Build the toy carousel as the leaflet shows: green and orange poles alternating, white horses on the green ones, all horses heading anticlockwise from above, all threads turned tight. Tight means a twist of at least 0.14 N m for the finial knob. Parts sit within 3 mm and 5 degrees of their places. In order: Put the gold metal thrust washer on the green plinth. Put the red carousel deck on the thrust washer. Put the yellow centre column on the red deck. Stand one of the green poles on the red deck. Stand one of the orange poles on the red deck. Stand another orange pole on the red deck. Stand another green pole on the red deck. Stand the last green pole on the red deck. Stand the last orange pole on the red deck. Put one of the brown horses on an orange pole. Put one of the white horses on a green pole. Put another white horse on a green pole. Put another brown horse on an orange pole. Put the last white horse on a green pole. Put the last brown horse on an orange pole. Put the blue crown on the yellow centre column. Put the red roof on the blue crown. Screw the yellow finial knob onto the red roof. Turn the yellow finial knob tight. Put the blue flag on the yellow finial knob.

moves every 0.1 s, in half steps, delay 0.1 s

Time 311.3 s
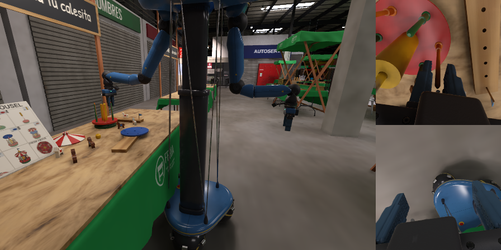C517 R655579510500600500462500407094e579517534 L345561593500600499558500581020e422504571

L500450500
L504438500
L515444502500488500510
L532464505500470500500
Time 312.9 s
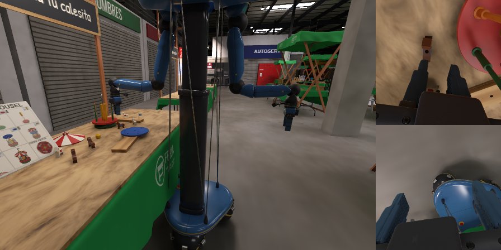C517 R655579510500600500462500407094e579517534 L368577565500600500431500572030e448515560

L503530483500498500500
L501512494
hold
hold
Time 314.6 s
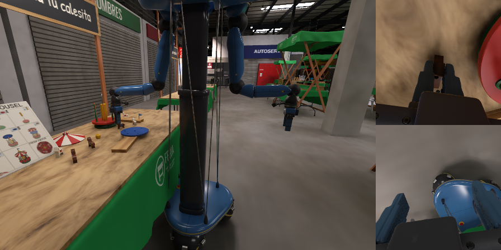C517 R655579510500600500462500407094e579517534 L369589562499600499430500572015e448515559

hold
L500490500
L501472503
L501448514
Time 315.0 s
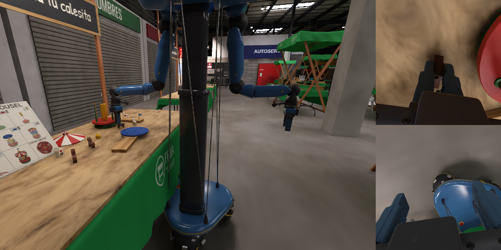C517 R655579510500600500462500407094e579517534 L369586562499600499430500572015e448515559

L500428535
L496420553
L489422568
L480428579
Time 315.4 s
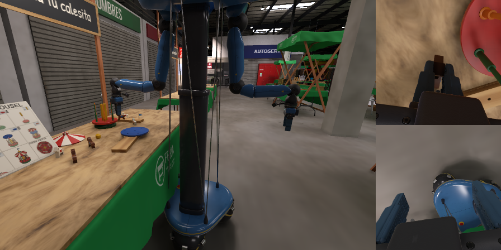C517 R655579510500600500462500407094e579517534 L368569573499600499430500572015e447515562

L470436585501498498500
L458440585501492498500
L451444581501484498500
L441446574502476501500
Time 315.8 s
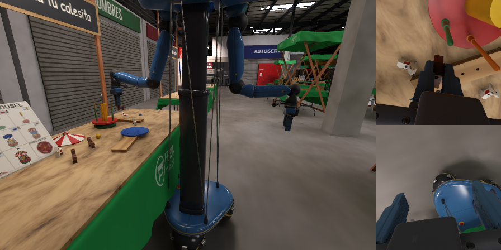C517 R655579510500600500462500407094e579517534 L361557589500600499427500569015e438512566

L432446566502470501500
L428446550500466500500
L422444528500464500500
L422442497502464501500
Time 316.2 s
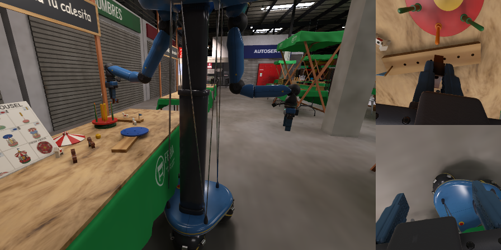C517 R655579510500600500462500407094e579517534 L343544602500600499411501546015e417501576

L425442469502464501500
L431444444502466501500
L437444430500468500500
L447450426500470500500
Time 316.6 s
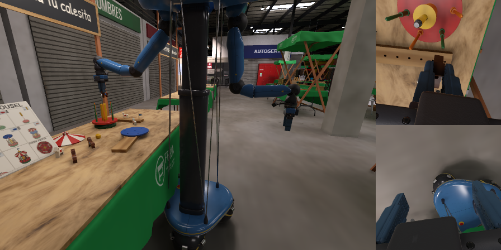C517 R655579510500600500462500407094e579517534 L328532591501600500402500521015e404490573

L454458425499474502500
L464468436499480502500
L476476455500488500500
L486486473500494500500
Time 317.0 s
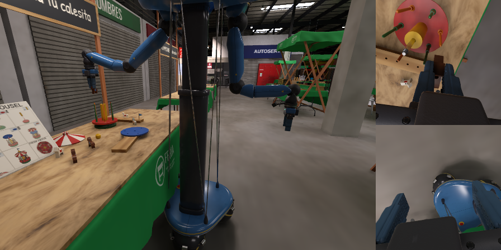C517 R655579510500600500462500407094e579517534 L320524577500600500400500506015e397484567

hold
L501498498
hold
hold
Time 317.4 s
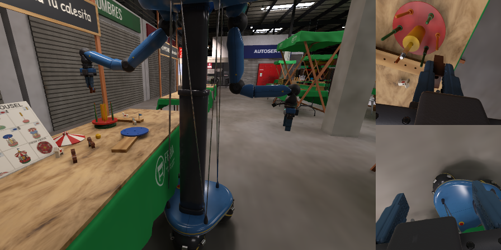C517 R655579510500600500462500407094e579517534 L319523576500600500400500505015e396484567

R500504500 L500504500
R501516498e500516500 L500516500e500514500
R501532498e500534500 L500532500e500532500
R500544500e500542500 L500544500e500544500
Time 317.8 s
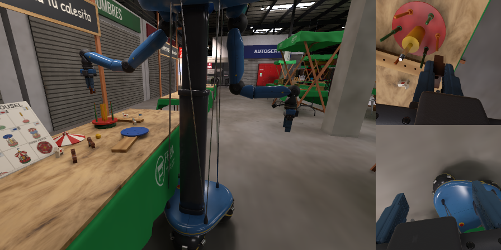C517 R655583509500600500462500407094e579520534 L319527576500600500400500505015e396487567

R499550502e500542500 L500550500e502544501
R500548500e500540500 L500548500e502542501
R500542500e500540500 L500542500e500540500
R500536500e500540500 L500536500e500538500
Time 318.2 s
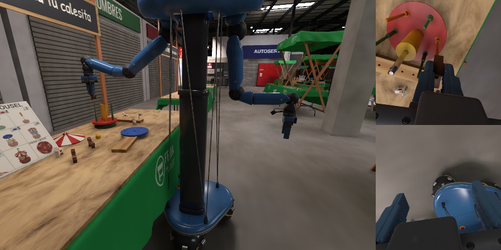C517 R655594510500600500462500407094e579529534 L319538576500600500400500505015e397497567

R500538500e500540500 L500536500e500540500
R500532500e500540500 L500532500e497538501
R500518500e500534500 L500518500e497530501
R500506500
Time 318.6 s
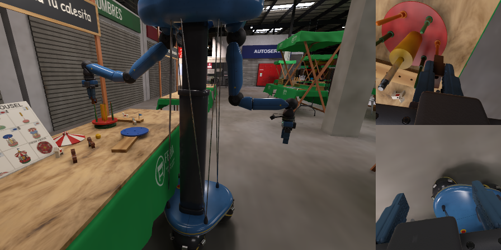C517 R655600510500600500462500407094e579536534 L319545576500600500400500505015e397503567

hold
hold
hold
L500502500
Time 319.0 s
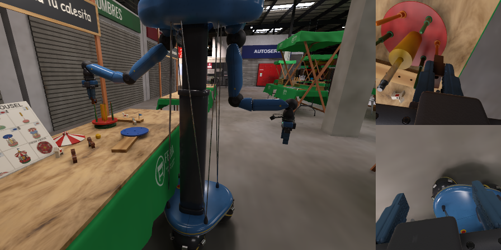C517 R655600510500600500462500407094e579538534 L319544576500600500400500505015e396505567

L500504500498500499500
L501510498497502498500
L501514498
L501518498
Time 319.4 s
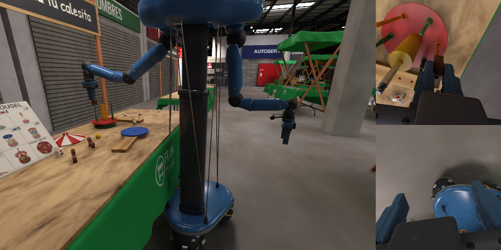C517 R655600510500600500462500407094e579538534 L319546576501600499400501506015e396505567

L501528498
L500544500
L500558500
L500568500
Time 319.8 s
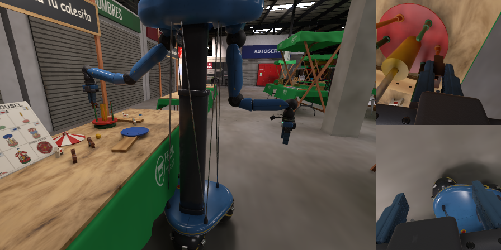C517 R655600510500600500462500407094e579538534 L319554576501600499400501506015e397506567

L500572500
L500570500
L500556500
L501538498
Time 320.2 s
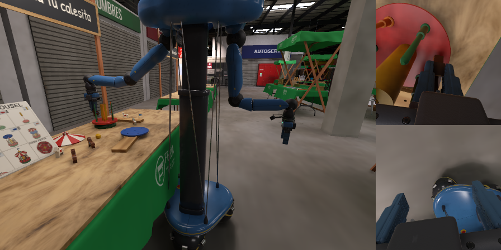C517 R655600510500600500462500407094e579538534 L319571576501600499400501506015e398507567

L501522498
hold
hold
hold
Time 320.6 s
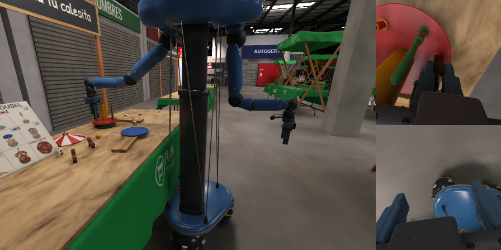C517 R655600510500600500462500407094e579538534 L320573576501600499400501506015e398507567

hold
hold
L500502500
hold
L499502502
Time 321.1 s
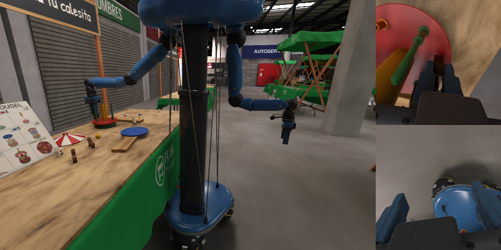C517 R655600510500600500462500407094e579538534 L320574576501600499400501506015e398507567

hold
hold
hold
L500500500500500500510
L500500500500500500509
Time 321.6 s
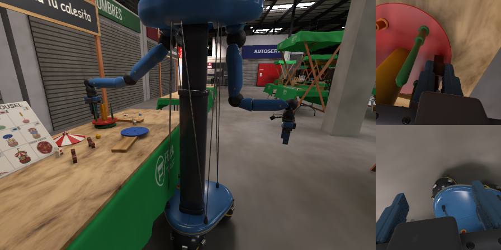C517 R655600510500600500462500407094e579538534 L319574576501600499400501506015e398507567

hold
hold
hold
hold
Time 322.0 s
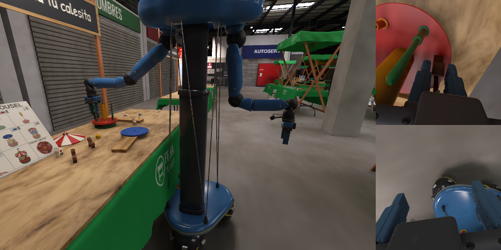C517 R655600510500600500462500407094e579538534 L319574576501600499400501506024e398507567

L500490500
L500472500
L500450500
L500430500
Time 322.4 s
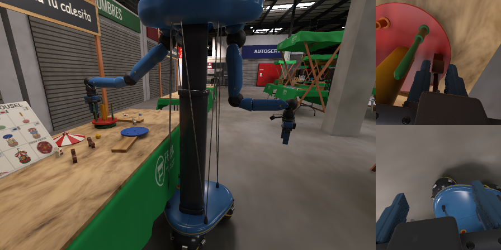C517 R655600510500600500462500407094e579538534 L319570576501600499400501506024e398507567

L499422502
L497422501
L500432507
L503448518
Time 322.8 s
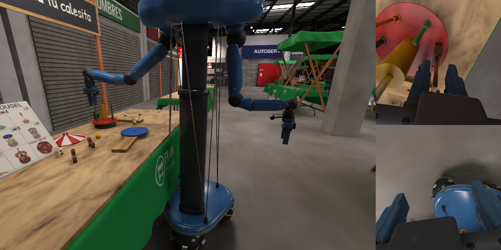C517 R655600510500600500462500407094e579538534 L319553576500600499400501506024e397506567

L509468543
L516484570500504500500
L526500588501520498506
L534514595501544498500
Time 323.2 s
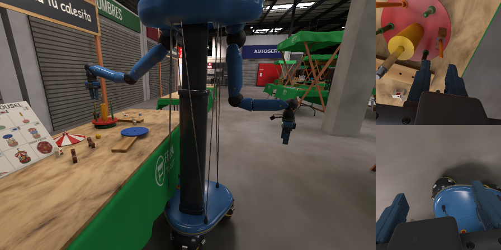C517 R655600509500600500462500407094e579538534 L322547588501600499400501509024e398506574

L542526589500562500500
L550534577500572500500
L555536556501578498500
L561538534503580499500
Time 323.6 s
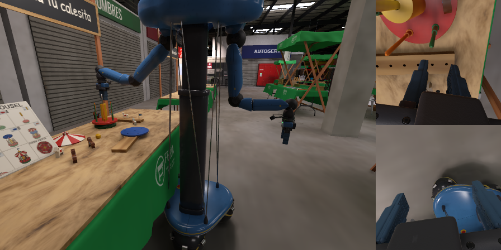C517 R655600510500600500462500407094e579538534 L331553606501600498417501555030e406512581

L564538513503578499500
L567538498501578498500
L567534486501578498500
L567534477501578498500
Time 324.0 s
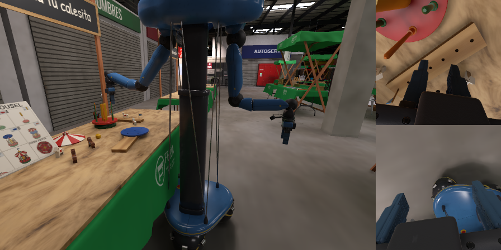C517 R655600510500600500462500407094e579538534 L346561609500600499463501593030e419523578

L569532471501578498500
L571530468500578500500
L573528464500578500500
L577528462501578498500
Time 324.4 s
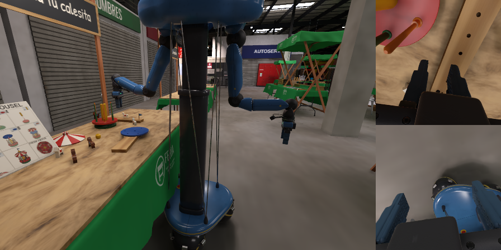C517 R655600510500600500462500407094e579538534 L361568602500600500522500598030e435532572

L581530458501578498500
L588530455498576499500
L586530458498560499500
L577532462500540500500
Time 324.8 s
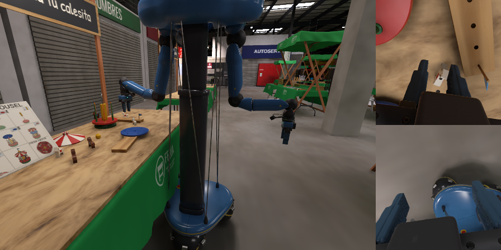C517 R655600510500600500462500407094e579538534 L380575593500600500571500570030e454537564

L558534470500522500500
L536532482
L517522491
L507510497
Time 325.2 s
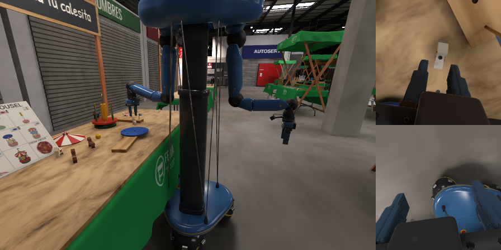C517 R655600509500600500462500407094e579538534 L391581588500600500581500559030e464538560

hold
hold
hold
hold
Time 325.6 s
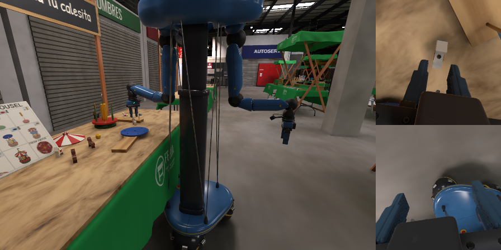C517 R655600510500600500462500407094e579538534 L392582588500600500581500559030e465538559

L500514500
L500528500500498500500
L500534500
L500532500500498500500
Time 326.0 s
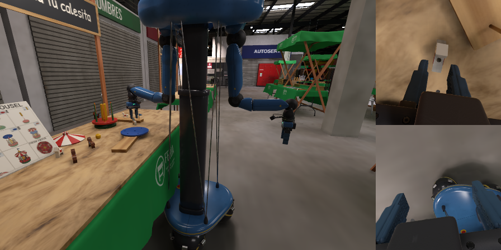C517 R655600510500600500462500407094e579538534 L392586588500600500580500560030e465538559

L500528500
L500524500
L500522500
L500518500502500501470
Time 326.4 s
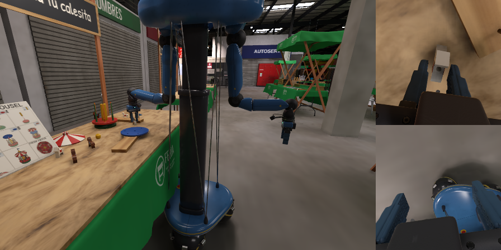C517 R655600510500600500462500407094e579538534 L392593588500600500580500560030e466538559

hold
L500502500500500500500
hold
hold
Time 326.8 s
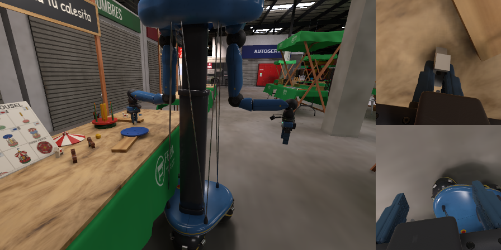C517 R655600510500600500462500407094e579538534 L392594588500600500580500560015e466538559

hold
L500496500
L497482501500498500500
L493466503500492500500
L481456512500476500500
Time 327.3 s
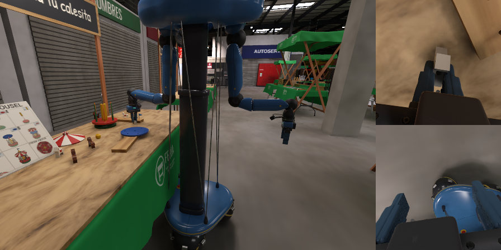C517 R655600510500600500462500407094e579538534 L391590588500600500578500563015e465538559

L462452524500458500500
L438450533500442500500
L421448539500434500500
L413444539500430500500
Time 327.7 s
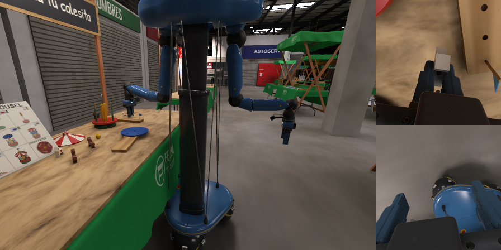C517 R655600510500600500462500407094e579538534 L379579595500600500546500589015e451537565

L415444537500430500500
L414444534500432500500
L413442532500436500500
L414442530502440501500
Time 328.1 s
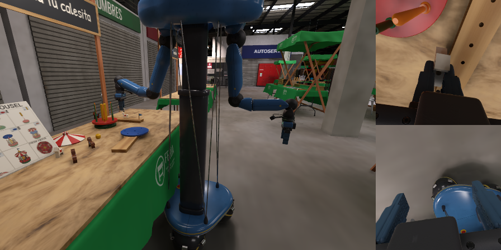C517 R655600510500600500462500407094e579538534 L359567602500600499496501600015e430530573

L412442529502442501500
L409444522500448500500
L410446514500458500500
L421452499501476503500
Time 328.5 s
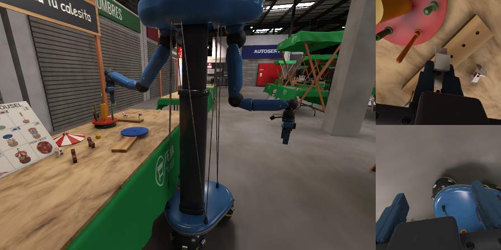C517 R655600510500600500462500407094e579538534 L342556607501600500461501592015e415520578

L433462483
L453480465
L476492451
L496502453500500500500
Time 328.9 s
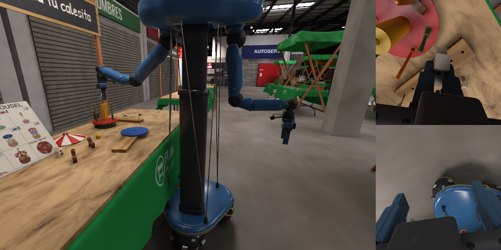C517 R655600510500600500462500407094e579538534 L329550600500600500455500589015e403510577

L506506464
L505506480
hold
L500500500
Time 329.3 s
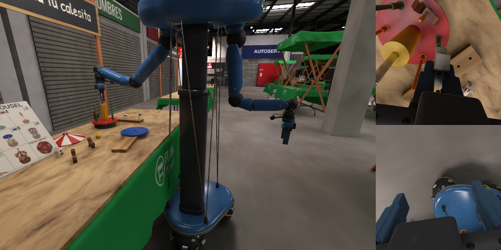C517 R655600509500600500462500407094e579538534 L330551595500600500455500589015e404512575

hold
hold
L503504499498500503500
L503508499497500505500
L502516501498500503500
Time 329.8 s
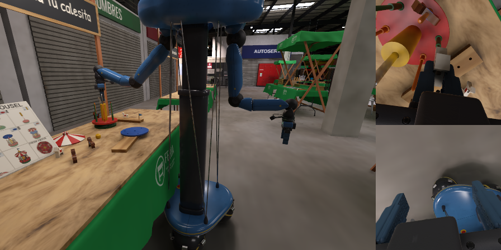C517 R655600510500600500462500407094e579538534 L330551595498600499455500589015e406513575

L502524501499500502500
L500540500
L500556500
L500564500
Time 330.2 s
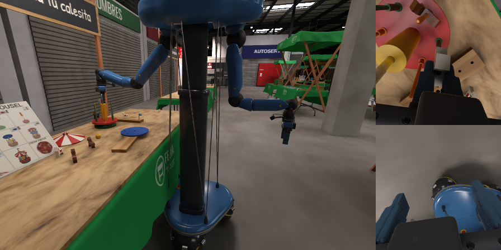C517 R655600510500600500462500407094e579538534 L330557595497600498455500589015e407514575

L500564500
L501548498
L501530498
L500514500
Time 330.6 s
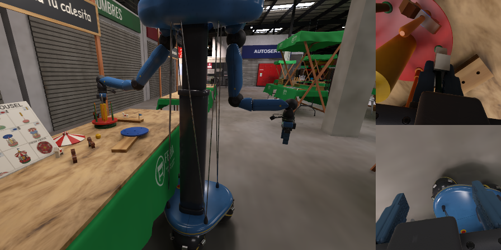C517 R655600510500600500462500407094e579538534 L330571595497600498455500589015e409516574

hold
hold
hold
hold
